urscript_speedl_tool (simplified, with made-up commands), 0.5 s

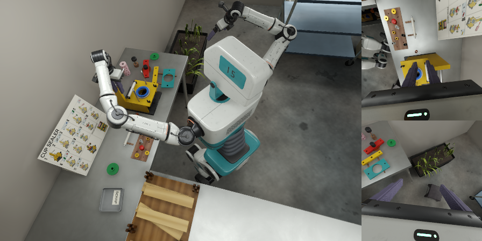R 149 925 1097, -32 87 39, 78 0 62, 128. L -440 922 684, -1 100 0, -97 -1 26, 29. Base. Camera 1209, -8 89 46, 100 9 0

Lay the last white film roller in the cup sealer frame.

right: speedl(in_tool([0.000, 0.000, 0.000, 0.00, 0.00, 0.00]), a=5)
right: rq_move(0)
left: speedl(in_tool([0.154, -0.025, 0.178, 0.00, -0.02, 0.00]), a=5)
left: rq_move(190)
set_base([0.000, 0.000, 0.000])
